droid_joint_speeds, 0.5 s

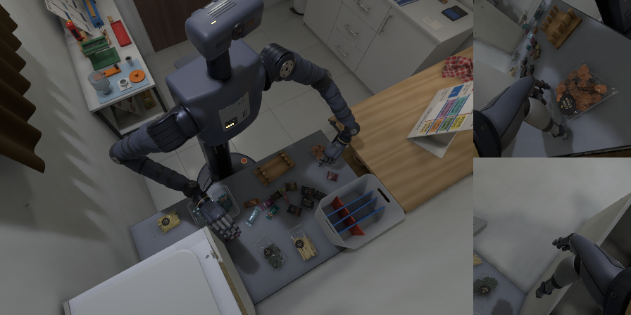R joints -44 33 -10 129 -100 -24 114, 371 -233 283, 78 4 -62, 61 13 78, 96, tips 15 -12 123, 21 106 124, 4 106 125, -13 107 122, -28 104 102. L joints 11 51 -37 54 112 -60 -135, 377 429 16, 21 -1 -98, 5 100 0, 70, tips 15 11 123, 15 -104 124, 6 -44 74, -10 -40 66, -21 -39 60. Torso joints 871. Base. Camera 516 -277 1274, -34 23 -91, 62 79 -3

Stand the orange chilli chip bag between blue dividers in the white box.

[0.00, 0.00, 0.00, 0.00, 0.00, 0.00, 0.00, 0.00, 0.000, 0.000, 0.000, 0.000, 0.000, 0.000, 0.000, 0.000, 0.000, 0.000, 0.000, 0.000, 0.000, 0.000, 0.000, 0.00, -0.01, 0.00, -0.01, 0.00, 0.00, -0.01, 0.51, 0.000, -0.030, 0.001, 0.000, 0.033, 0.002, 0.000, 0.000, 0.000, 0.000, 0.000, 0.000, 0.000, 0.000, 0.000, 0.000, 0.000, 0.000, 0.000]
